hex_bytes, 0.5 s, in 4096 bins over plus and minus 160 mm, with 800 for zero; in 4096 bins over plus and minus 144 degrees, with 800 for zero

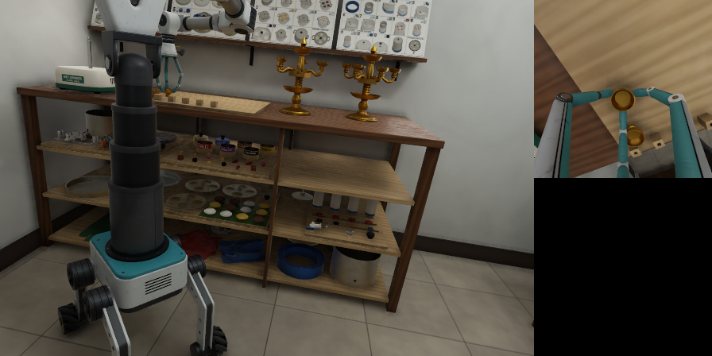R -445 173 1608, 0 100 0, 39 0 -92, 42, tips 0 -28 199, 23 13 199, -24 14 199. Base. Camera 1016, 3 33 94, 100 -10 0

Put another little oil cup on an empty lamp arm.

8008036E4800800800D8A80080080080080080080E7F97FD800800800
